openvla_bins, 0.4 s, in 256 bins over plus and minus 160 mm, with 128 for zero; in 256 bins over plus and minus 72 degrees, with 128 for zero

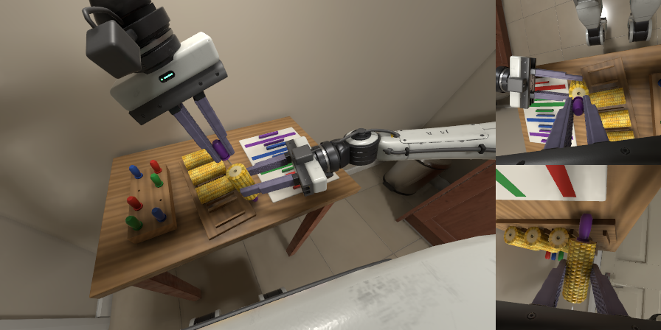R -6 41 406, -93 30 19, 11 75 -65, 42. L -49 -26 321, 34 59 73, -87 49 1, 17. Base. Head -16 49. Camera 422, 0 -66 -75

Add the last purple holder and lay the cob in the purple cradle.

128 128 128 128 128 128 79 130 133 134 128 128 128 0 128 128 128 128 128
